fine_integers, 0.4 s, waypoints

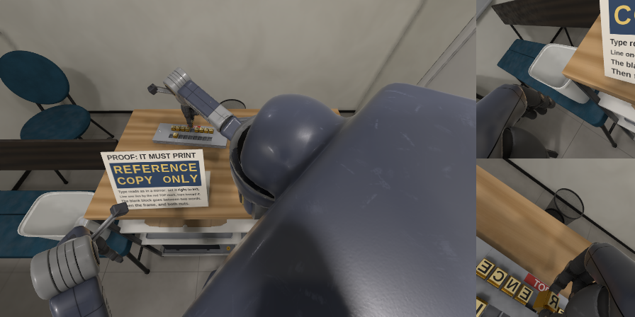R 523 -508 70, -7 20 -98, 39 -90 -21, 9, tips 15 30 125, 16 63 126, 6 44 67, -10 42 60, -22 40 54. L 428 3 97, 0 0 -100, -100 0 0, 96, tips 15 12 123, 21 -106 124, 4 -106 125, -13 -107 122, -28 -104 102. Base. Head -62 54. Camera 68 -67 639, 27 -52 -81, -88 -47 0
52277,-50752,7009,-28710,-5979,381,865,1542,2955,12467,1564,6265,12585,647,4374,6733,-985,4184,5966,-2172,4035,5407,42830,336,9706,-22216,22213,43,9600,1502,1198,12309,2112,-10566,12423,401,-10620,12530,-1256,-10690,12154,-2816,-10436,10223,0,0,0,-10832,9431

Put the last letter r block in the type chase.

52236,-50810,6788,-28739,-5986,354,0,1564,3470,12348,1622,5778,12405,639,4368,6758,-989,4195,5957,-2132,4035,5437,42871,376,9680,-22218,22214,21,9600,1502,1197,12309,2112,-10565,12424,401,-10619,12530,-1256,-10690,12154,-2816,-10435,10223,-16,-9,-4,-10812,9423
